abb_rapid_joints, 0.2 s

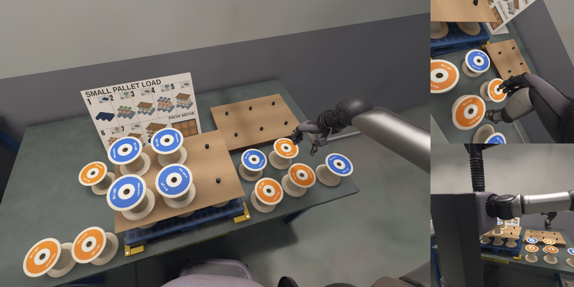R joints 107 67 63 100 -85 -57 -3, 489 -255 236, -23 -17 -96, 80 52 -29, 51, tips 13 7 104, 18 71 105, 3 71 105, -11 72 102. Torso joints 835. Base. Camera 122 2 756, 57 4 -82, 7 -100 0
MoveAbsJ [107.1,67.5,62.8,100.4,-85.4,-57.3,-2.6], vmax, fine, tool0;
g_MoveTo 51.2;
Set_thumb [12.7,7.1,104.4];
Set_index [17.8,70.8,105.4];
Set_middle [3.2,71.1,105.2];
Set_ring [-10.7,72.0,102.0];
Set_torso [834.5];
Set_base [0.0,0.0,0.0];

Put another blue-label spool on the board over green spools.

MoveAbsJ [103.8,67.8,61.1,89.6,-82.1,-53.3,-10.1], vmax, fine, tool0;
g_MoveTo 51.4;
Set_thumb [12.7,6.6,104.1];
Set_index [17.8,71.0,104.9];
Set_base [0.0,-0.1,0.0];
